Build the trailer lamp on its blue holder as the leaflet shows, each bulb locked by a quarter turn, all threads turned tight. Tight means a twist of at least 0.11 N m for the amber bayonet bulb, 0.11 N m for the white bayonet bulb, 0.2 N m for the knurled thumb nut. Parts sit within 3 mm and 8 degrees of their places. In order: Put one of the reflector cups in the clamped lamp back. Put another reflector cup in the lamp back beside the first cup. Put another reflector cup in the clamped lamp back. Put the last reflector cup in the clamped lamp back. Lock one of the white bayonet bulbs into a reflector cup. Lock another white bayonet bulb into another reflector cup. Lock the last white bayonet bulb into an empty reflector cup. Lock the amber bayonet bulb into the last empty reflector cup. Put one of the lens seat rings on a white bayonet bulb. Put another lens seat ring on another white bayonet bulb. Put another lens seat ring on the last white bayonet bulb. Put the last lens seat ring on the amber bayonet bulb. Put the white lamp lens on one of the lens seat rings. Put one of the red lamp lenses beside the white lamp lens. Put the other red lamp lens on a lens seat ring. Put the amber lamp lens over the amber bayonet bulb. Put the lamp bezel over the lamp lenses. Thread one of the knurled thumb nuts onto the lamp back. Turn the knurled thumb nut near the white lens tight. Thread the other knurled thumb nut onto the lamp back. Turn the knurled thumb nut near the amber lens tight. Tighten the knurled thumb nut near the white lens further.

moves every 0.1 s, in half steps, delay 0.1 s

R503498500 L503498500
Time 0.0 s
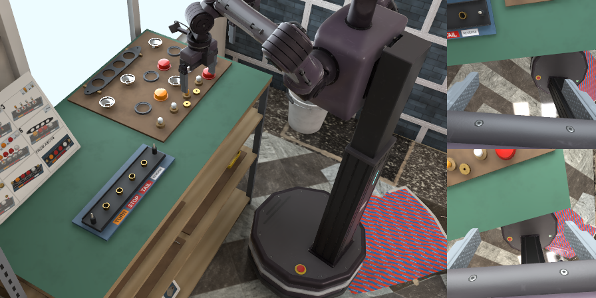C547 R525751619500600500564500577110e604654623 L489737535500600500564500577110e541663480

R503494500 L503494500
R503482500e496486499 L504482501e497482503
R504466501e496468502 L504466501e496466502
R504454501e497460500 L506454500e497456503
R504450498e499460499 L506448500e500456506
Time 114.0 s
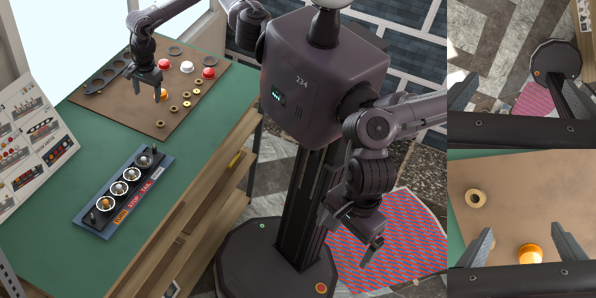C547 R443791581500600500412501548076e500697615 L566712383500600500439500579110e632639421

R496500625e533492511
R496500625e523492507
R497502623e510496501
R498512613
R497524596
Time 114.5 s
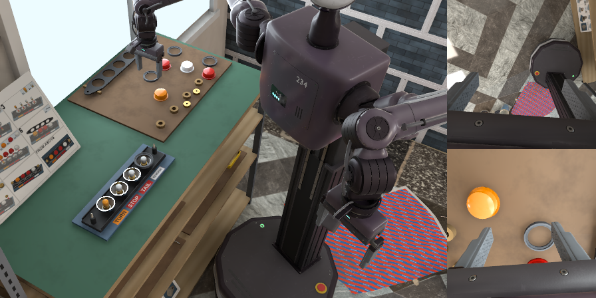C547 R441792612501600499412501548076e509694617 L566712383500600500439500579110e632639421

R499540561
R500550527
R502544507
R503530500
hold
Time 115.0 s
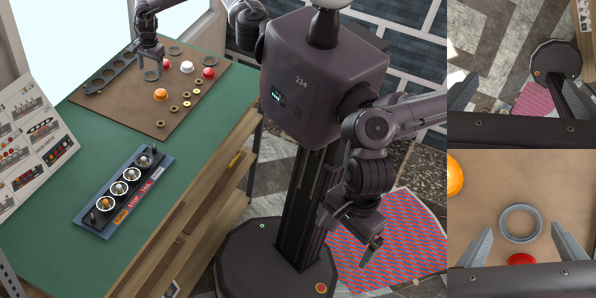C547 R440803627501600500412501548076e503695616 L566712383500600500439500579110e632639421

R503502500
hold
hold
hold
hold
R503498497
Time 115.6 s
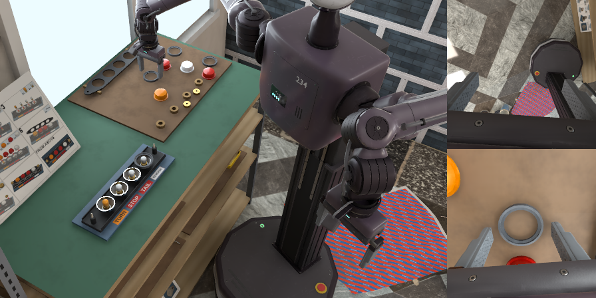C547 R440805627500600500412500548076e502695615 L566712383500600500439500579110e632639421

R503498497
hold
hold
R501504499
R501512499
R501514499
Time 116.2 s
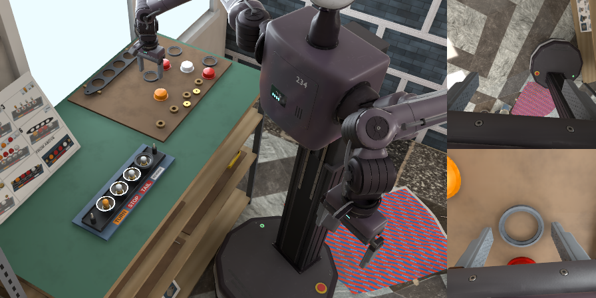C547 R440805627500600500412500548076e502695615 L566712383500600500439500579110e632639421

R503512500
R503506500
hold
hold
R503498500500500500479
hold
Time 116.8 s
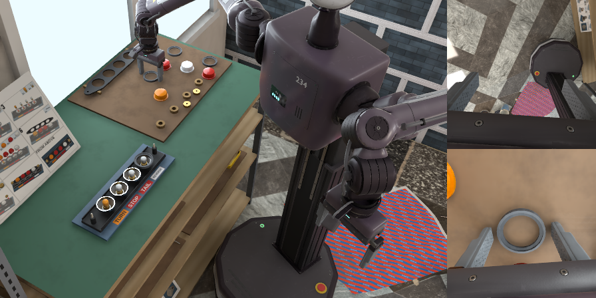C547 R440808627500600500412500548076e500696615 L566712383500600500439500579110e632639421

hold
hold
hold
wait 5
R504498501
hold
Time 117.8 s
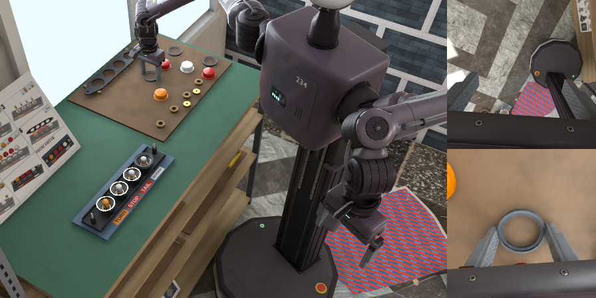C547 R440809627500600500412500548061e500696615 L566712383500600500439500579110e632639421

hold
hold
R501484499
R501468499
R504446496e526496510
R503432484
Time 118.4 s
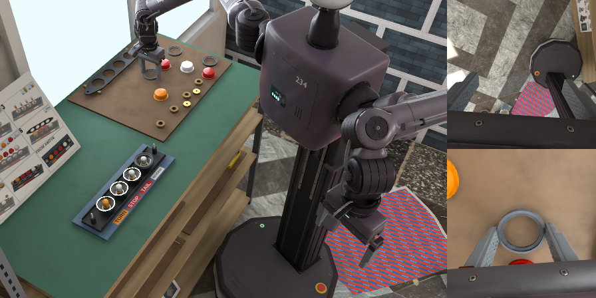C547 R440805627500600500412500548061e502695615 L566712383500600500439500579110e632639421

R501446442
R500470401501500499500
R499484378504500498500
R498492370
R498494370503500497500e460512485
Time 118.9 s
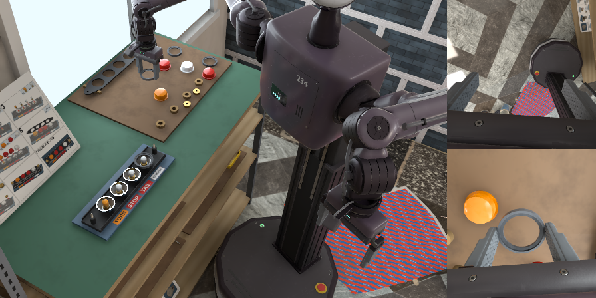C547 R440794608500600502412500548061e506694617 L566712383500600500439500579110e632639421

R501494372503500497500e447514482
R503492371503500497500
R501492370503500497500
R500494371504500498500
R500494371505500497500
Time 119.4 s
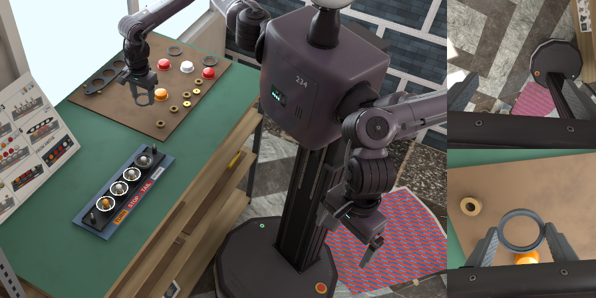C547 R439792571503600505412500548060e491696610 L566712383500600500439500579110e632639421

R498494370
R500494371503500497500
R501494372505500497500e414498404
R501494372
R498492370501500499500e431484382 Le496500496
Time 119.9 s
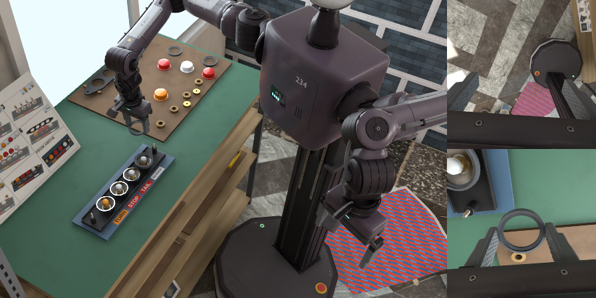C547 R439791535505599510412500548060e467697589 L566712383500600500439500579110e632639421

R501494372503500497500e443470371
R498494380e457460371
R500500395501498499500e473470380
R500518431
R502534467500500500500
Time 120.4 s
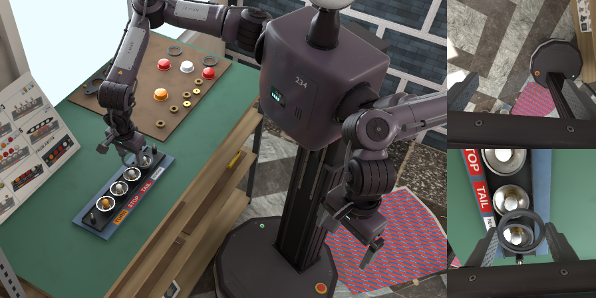C547 R438790504507599513412500548061e453689556 L566712383500600500439500579110e632639421

R501536490
R499530501499500501500
R500516503
hold
hold
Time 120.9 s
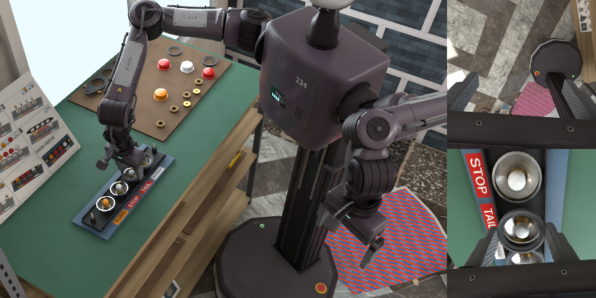C547 R438799496507599513412500548061e452693549 L566712383500600500439500579110e632639421

hold
hold
R502500504
R500500506
R500500506
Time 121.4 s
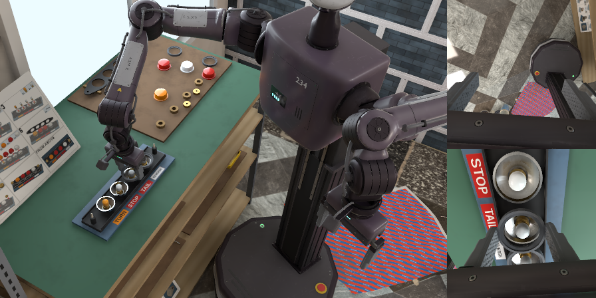C547 R438799496507599513412500548061e452693549 L566712383500600500439500579110e632639421

R502500504
hold
hold
R501504501
R501506501
R503504505
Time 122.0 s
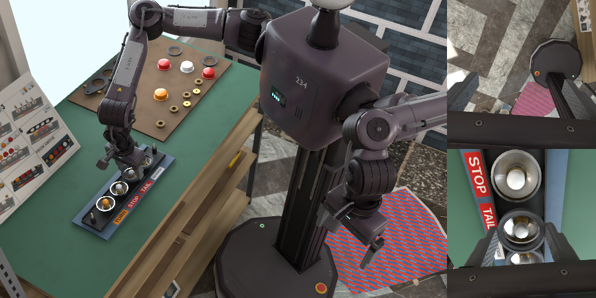C547 R438799497507599513412500548061e452694549 L566712383500600500439500579110e632639421

R505502510499500501500
R503504508490500505500
R503506505485500508500
R502504504485500508500
R500504500489500506500
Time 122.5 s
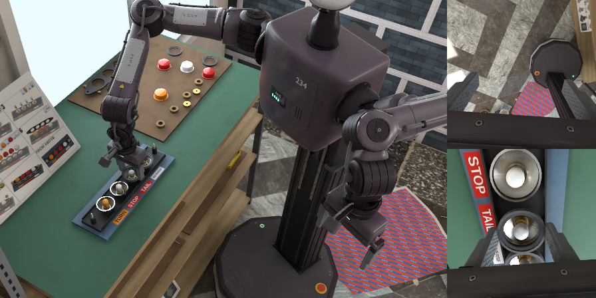C547 R438800497504600508412500547061e453694556 L566712383500600500439500579110e632639421

R500502500495500503500
R500500500
hold
hold
R501500501500500500512
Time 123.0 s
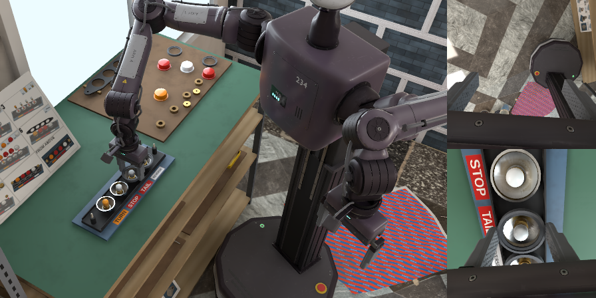C547 R438801497500600501412500548061e453695559 L566712383500600500439500579110e632639421

hold
hold
hold
hold
hold
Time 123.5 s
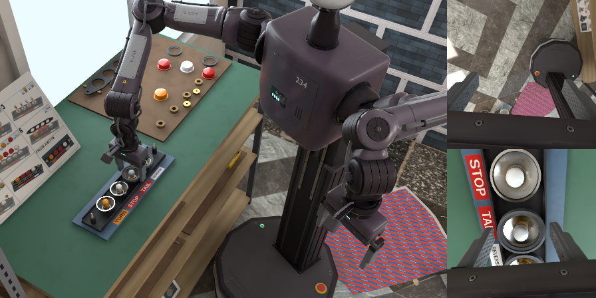C547 R438801497500600501412500548073e453695559 L566712383500600500439500579110e632639421

R501496501
R501486501
R503474505
R511458526e508478534
R520450550e516476557
R531464582e529490582
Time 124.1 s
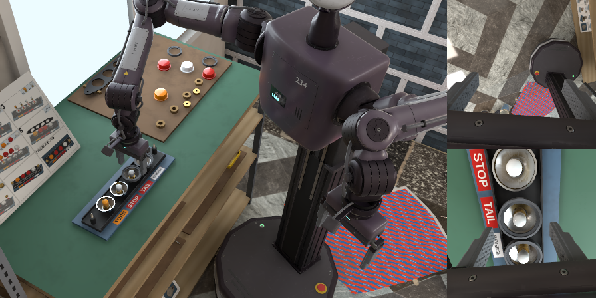C547 R439796499500600501412500547073e454692563 L566712383500600500439500579110e632639421

R540482605500500500503e544504604
R545494618e560514613
R546500622
R545504621
R546504619
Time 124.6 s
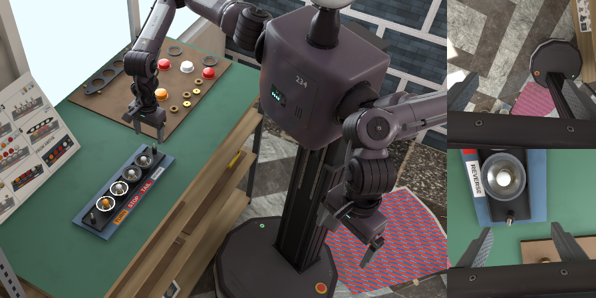C547 R451791531500600500412500547076e469694593 L566712383500600500439500579110e632639421

R549504619
R549502619500500500500e623500572
R548502621e621470554
R545500624e621462539 Le495494503
R543500619e619470526
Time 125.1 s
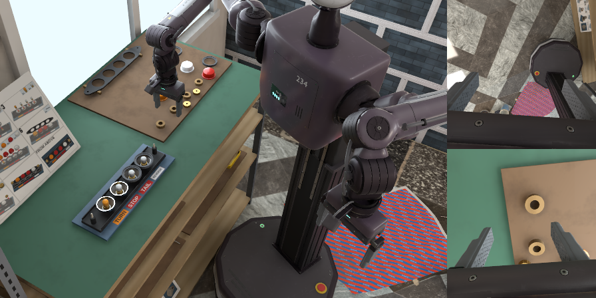C547 R462792561500600500412500547076e503696616 L566712383500600500439500579110e632639421

R548502621e617476513
R548504621e608474503
R546502619e593474495
R546502619e572464489
R549504619e540436485
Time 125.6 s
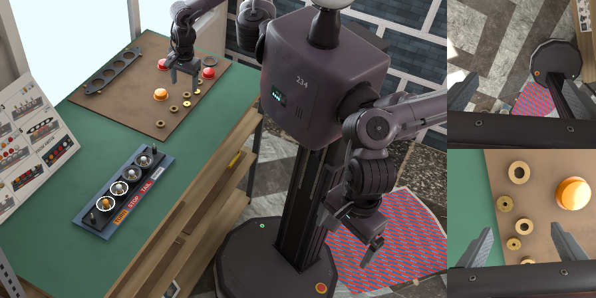C547 R475792595500600500412500547076e535688619 L566712383500600500439500579110e631638422

R548502621e509414481
R545502621e480412480
R543502619e462428482
R545502618e450444484
R544508612e456476493
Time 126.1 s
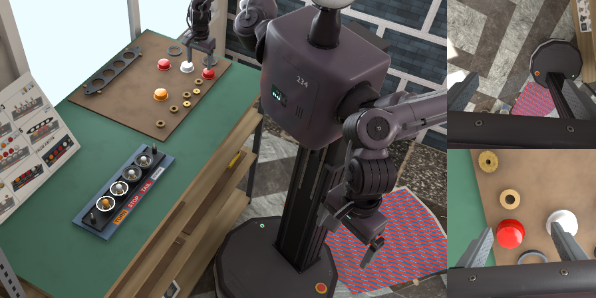C547 R487794629501600500412501547076e535668614 L566712383500600500439500579110e631638421

R541516604e475508504
R533532580
R523546555
R510542528
R503530505
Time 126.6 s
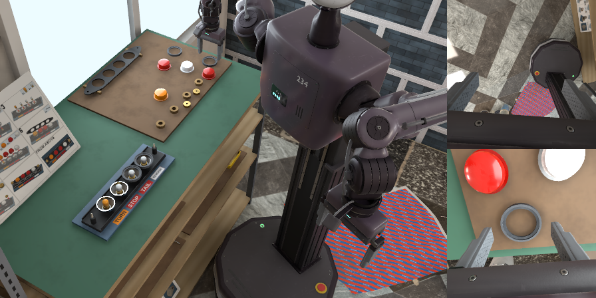C547 R497802655500600500412501547076e526671616 L566712384500600500439500579110e631638421

R501514499
hold
hold
R501500499
hold
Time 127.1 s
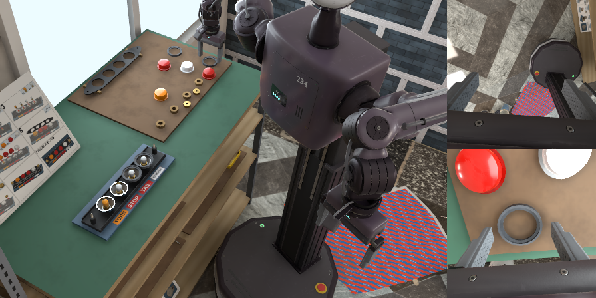C547 R497805655500600500412500547076e525675617 L566712383500600500439500579110e631638421

R501506499
R503512497
R503514497
R504514498
hold
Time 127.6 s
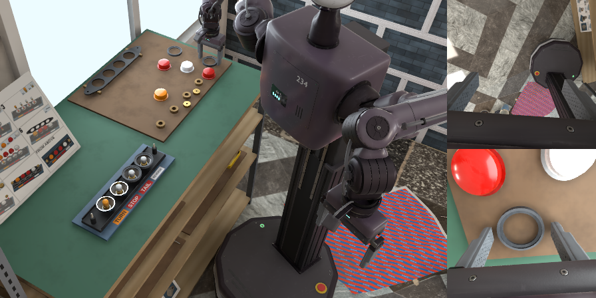C547 R497807654500600500412500547076e525676617 L566712383500600500439500579110e631638421

hold
R501498499
R501498499500500500480
hold
hold
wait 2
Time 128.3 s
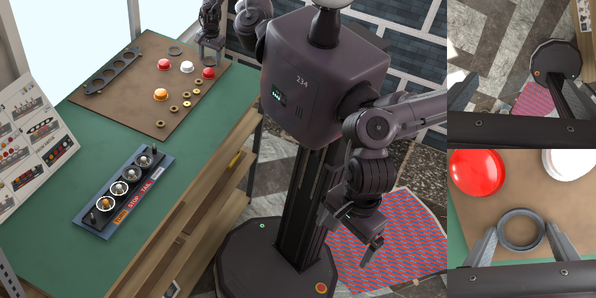C547 R497809654500600500412500547061e525677618 L566712383500600500439500579110e631638421

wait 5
R503498494
hold
hold
R503486500
R501470499
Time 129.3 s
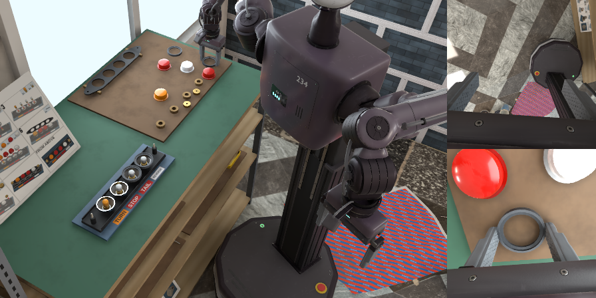C547 R497809654500600500412500547060e525677618 L566712383500600500439500579110e631638421

R500448497
R499430489
R488428462
R475440432
R464466406500500500500
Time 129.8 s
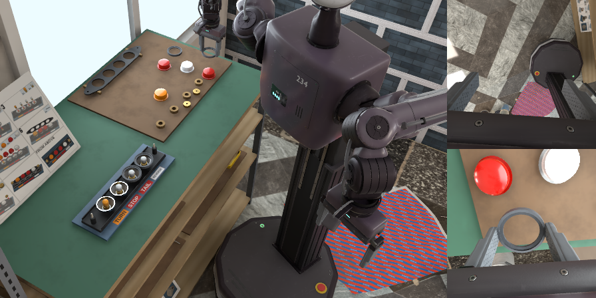C547 R497796652501600500412500548060e529665614 L566712384500600500439500579110e631638421

R458488388e485470484
R454498381501500499500
R454502381
R454500381501500499500
R455500382503500500500
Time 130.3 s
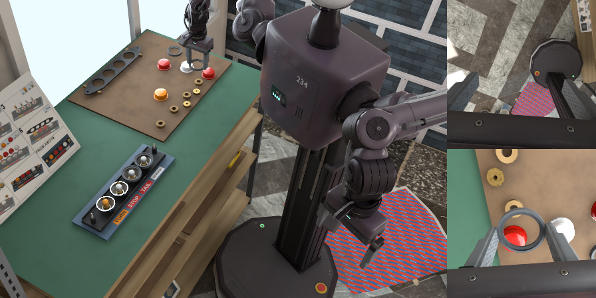C547 R484790620501600502412500548060e525658610 L566712383500600500439500579110e631638421

R458500382503500500500
R457500381501500499500
R455500382503500497500e431548511
R454500384e425560508
R455498382503500500500e415568499
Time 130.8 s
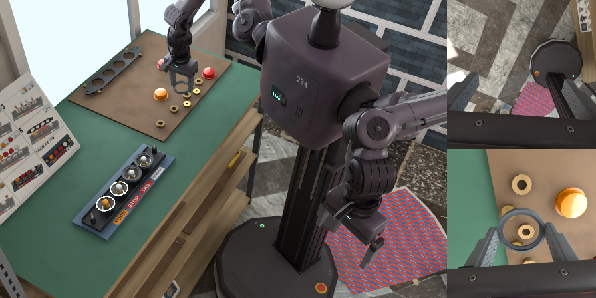C547 R471790587503600505412500548060e511666612 L566712383500600500439500579110e631638421

R457498383504500498500e404578487
R455500382e399590474
R455500382503500497500
R455498382
R460500389503500500500
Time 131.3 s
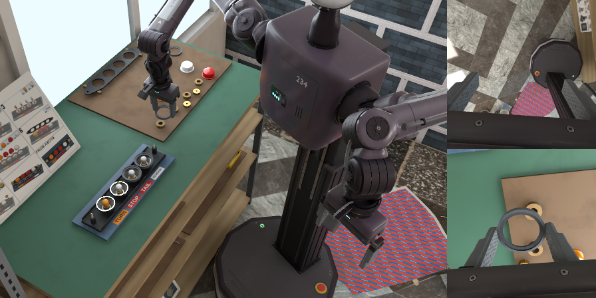C547 R458789554504600507412500548060e486688607 L566712383500600500439500579110e632638421

R473500419503500500500e434556438
R486500453e458516457
R491496471e473498470
R493498475e477500474
R491500474500500500500e476500470
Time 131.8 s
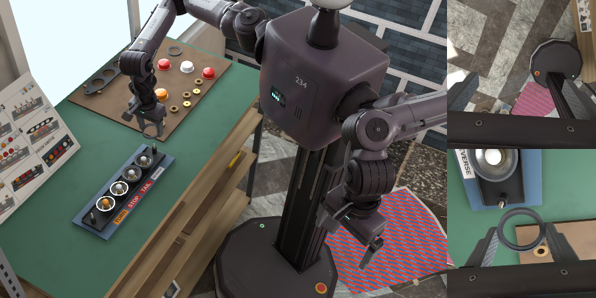C547 R450790533505599509412500548060e470700593 L566712383500600500439500579110e632638422

R488500471e476500467
R488498471501500499500e477500469
R488498465e474500460
R476498433e456496426
R465500399503500500500e443486387
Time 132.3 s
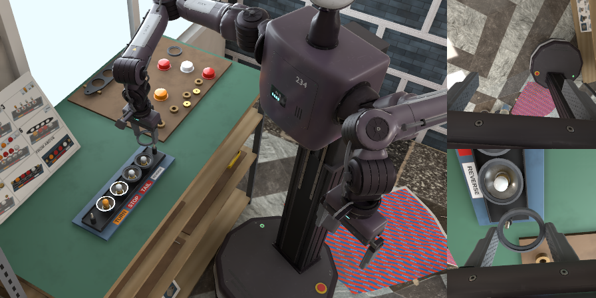C547 R447790525506599510412500548060e464700585 L566712383500600500439500579110e632638422

R457500381e446472366
R455498379501500499500e461460361 Le497498497
R457500386e478456362
R460506397501500501500e493468367
R470518425e501500397
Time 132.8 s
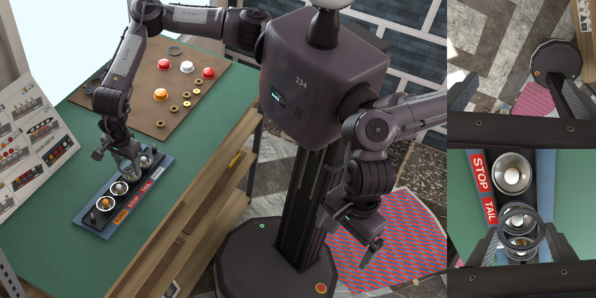C547 R435790494508599512412501548060e452692549 L566712383500600500439500579110e632639422

R483532453e505518429
R493538481e503522460
R497530497e503522481
R502516504
R503504503
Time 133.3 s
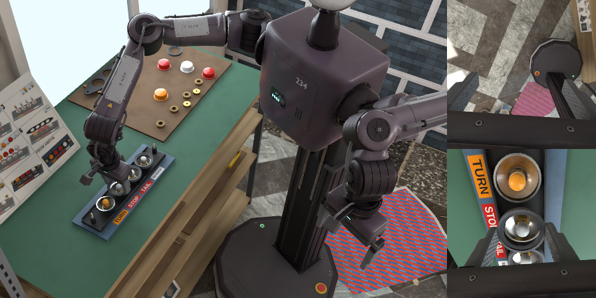C547 R430797481507599513412500548060e453694532 L566712383500600500439500579110e632639422

R503500503
hold
hold
hold
R500498506
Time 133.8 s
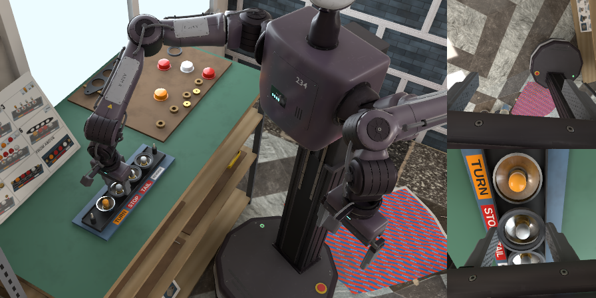C547 R430799481507599513412500548060e453695532 L566712383500600500439500579110e632639422

hold
hold
hold
R502504504
R502508504
R503506508499500501500
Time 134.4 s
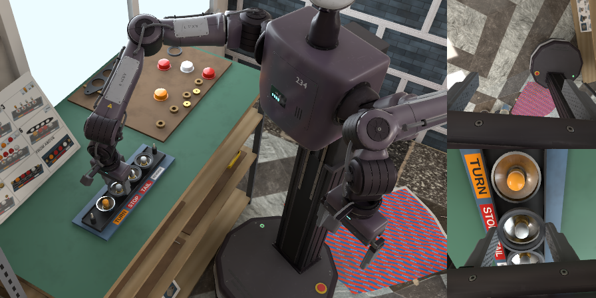C547 R430799482507599513412500548060e453695533 L566712383500600500439500579110e632639422

R506502511
R506502508490500505500
R502506504485498508500
R500506503485500508500
R500504500488500505500
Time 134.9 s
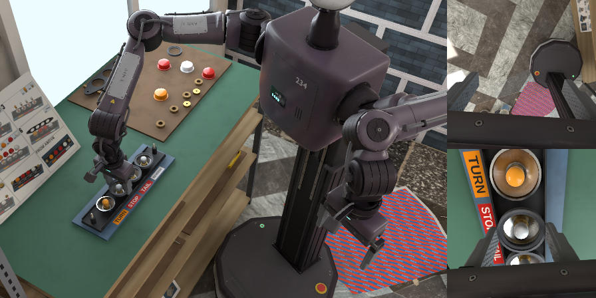C547 R431800483503600508412499548060e452695540 L566712383500600500439500579110e632639422

R500502497492500503500
hold
hold
hold
R501500501500500500512
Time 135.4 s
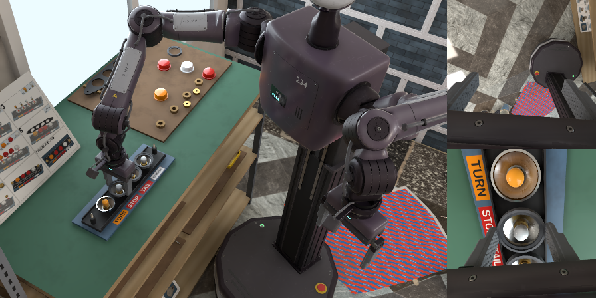C547 R431801483500600500412500548060e452696544 L566712383500600500439500579110e632638422

hold
hold
hold
hold
hold
R501496501
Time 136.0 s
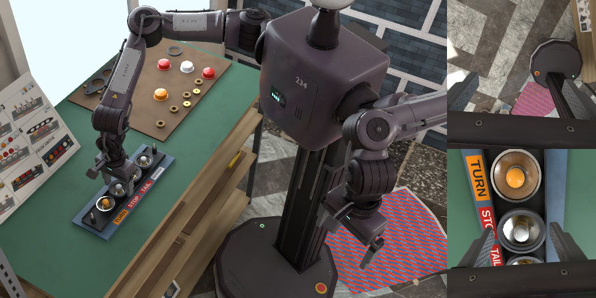C547 R431801482500600500412500548072e452696544 L566712383500600500439500579110e632639422

R500484503
R502472507
R507458531
R512450559
R515462594e513476587
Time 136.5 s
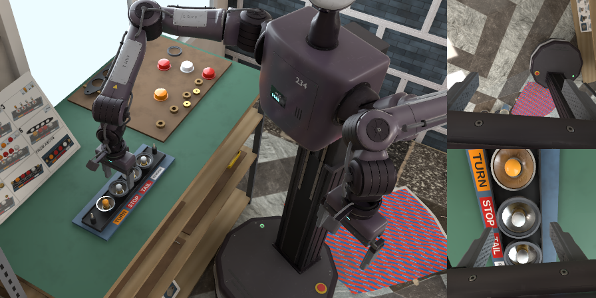C547 R431796485500600500412500548072e452693549 L566712383500600500439500579110e632639422

R519482619500500500504e524486608
R523494630e536500618
R523498633e547510615
R523502633
R523502630
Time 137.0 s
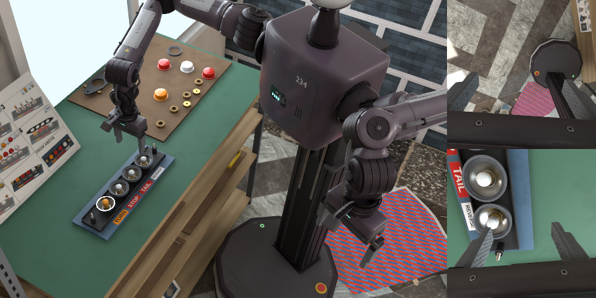C547 R437790521500600499412500548076e461691580 L566712383500600500439500579110e632638422

R523500630
R526500630
R526502630
R524502632e597514563
R523500633e591492549
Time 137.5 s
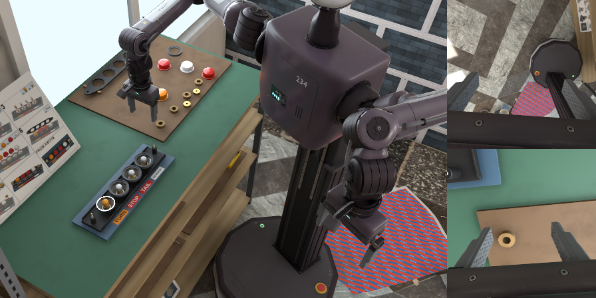C547 R442791553500600499412500548076e486699608 L566712383500600500439500579110e632638421

R523500633e584476538
R521498632
R521500632
R523500630
R523500630
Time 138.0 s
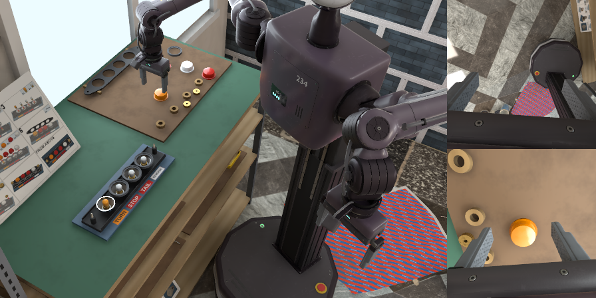C547 R448791594500600500412500548076e510695618 L566712383500600500439500579110e632638421

R524500632e539488505
R523500630e527492503
R524500632e517492502
R524500632e503494500
R526500630
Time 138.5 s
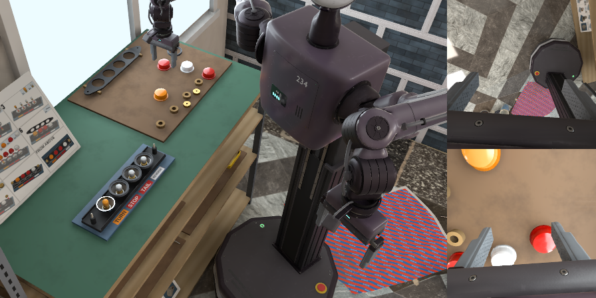C547 R454792631500600499412500548076e520691619 L566712383500600500439500579110e631638421

R523502628
R522508622
R520522609
R516540581
R508552551
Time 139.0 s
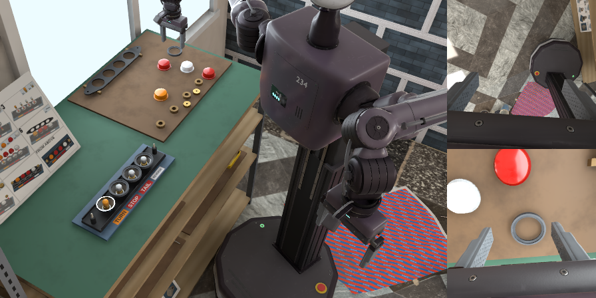C547 R459795662500600499412501548076e510693618 L566712383500600500439500579110e631639422

R504544522
R502530507
R503516500
hold
hold
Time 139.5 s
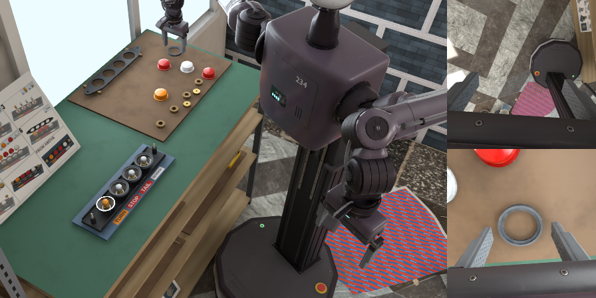C547 R460805669500600500412500548076e502700615 L566712383500600500439500579110e631639422

hold
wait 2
R503498497
R504498496
hold
hold
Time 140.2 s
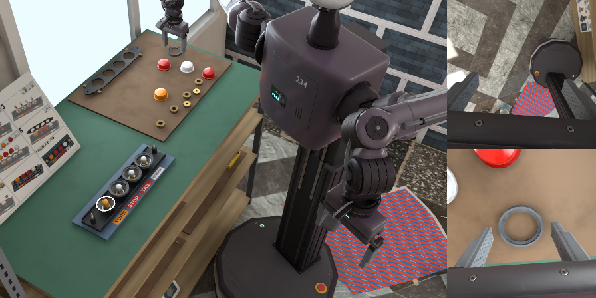C547 R460805669500600500412500548076e502700615 L566712383500600500439500579110e631639422

hold
R503506497
R503512497
R501514499
R503512500
